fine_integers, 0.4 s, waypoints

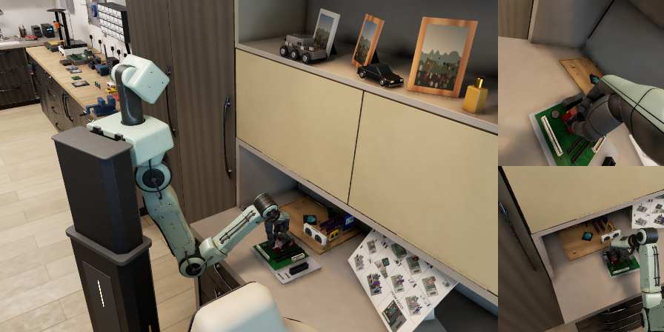R 488 -221 89, 0 0 -100, 100 7 0, 11, tips 19 35 149, 22 74 150, 8 54 84, -13 51 75. Base. Camera -702 -895 1148, 73 49 -47, 56 -83 1
48841,-22132,8866,-21383,-22988,3,1062,1856,3460,14853,2160,7449,15014,837,5414,8406,-1332,5076,7530,0,0,0

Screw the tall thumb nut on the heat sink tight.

48817,-22112,8883,-21389,-22975,31,671,372,3848,14825,3672,7052,15009,839,5414,8239,-1330,5075,7540,-3,0,-1
